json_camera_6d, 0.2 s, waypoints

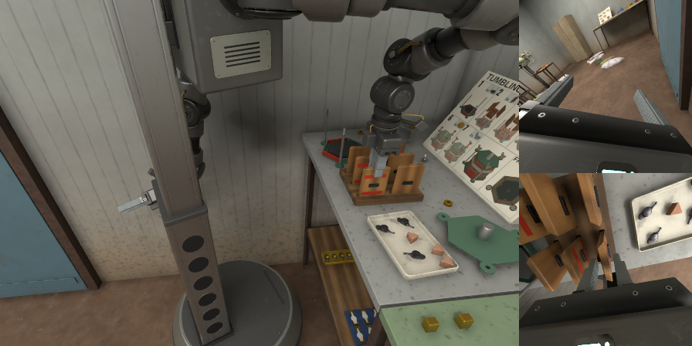R 316 -11 800, 5 82 57, 7 57 -82, 28. L -474 126 1042, -88 40 -25, -23 11 97, 110. Base. Camera 1422, -5 -82 -57
{"right": {"position": [0.316, -0.011, 0.800], "rotation": [0.997, -0.078, 0.030, 0.069, 0.566, -0.821], "gripper": 0.028}, "left": {"position": [-0.474, 0.126, 1.042], "rotation": [-0.413, -0.911, 0.010, -0.225, 0.113, 0.968], "gripper": 0.110}, "base": [0.000, 0.000, 0.000]}

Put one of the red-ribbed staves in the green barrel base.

{"right": {"position": [0.316, -0.011, 0.800], "rotation": [0.997, -0.078, 0.028, 0.067, 0.567, -0.821], "gripper": 0.000}, "left": {"position": [-0.474, 0.126, 1.042], "rotation": [-0.413, -0.911, 0.010, -0.225, 0.113, 0.968], "gripper": 0.110}, "base": [0.000, 0.000, 0.000]}
